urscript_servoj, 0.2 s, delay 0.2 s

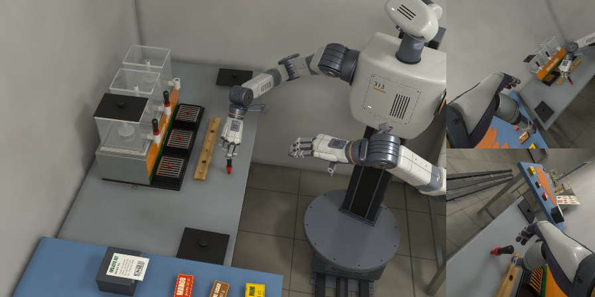R joints -38 37 41 120 66 -60 -46, 346 -483 129, 17 -21 -96, 87 49 5, 35, tips 15 22 125, 24 71 125, 6 71 125, -10 41 66, -22 39 59. L joints 84 7 -42 69 97 -82 -31, 573 -88 525, 0 -36 -93, 0 93 -36, 96, tips 15 12 123, 21 -106 124, 4 -106 125, -13 -107 122, -28 -104 102. Torso joints 688. Base. Camera 1471 165 1527, -59 -35 -73, -52 85 1
servoj([-0.6714, 0.6473, 0.7175, 2.0910, 1.1560, -1.0554, -0.7999]) # right
rq_move(163) # right
set_thumb([0.015, 0.022, 0.125]) # right
set_index([0.024, 0.071, 0.125]) # right
set_middle([0.006, 0.071, 0.125]) # right
set_ring([-0.010, 0.041, 0.066]) # right
set_little([-0.022, 0.039, 0.059]) # right
servoj([1.4710, 0.1291, -0.7324, 1.2015, 1.6869, -1.4251, -0.5327]) # left
rq_move(0) # left
set_thumb([0.015, 0.012, 0.123]) # left
set_index([0.021, -0.106, 0.124]) # left
set_middle([0.004, -0.106, 0.125]) # left
set_ring([-0.013, -0.107, 0.122]) # left
set_little([-0.028, -0.104, 0.102]) # left
set_torso([0.688])
set_base([0.000, 0.000, 0.0000])

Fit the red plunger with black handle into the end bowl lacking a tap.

servoj([-0.7291, 0.6508, 0.7200, 2.0830, 1.2604, -0.9775, -1.1461]) # right
set_ring([-0.010, 0.041, 0.065]) # right
set_little([-0.021, 0.039, 0.059]) # right
set_base([0.000, 0.000, -0.0001])
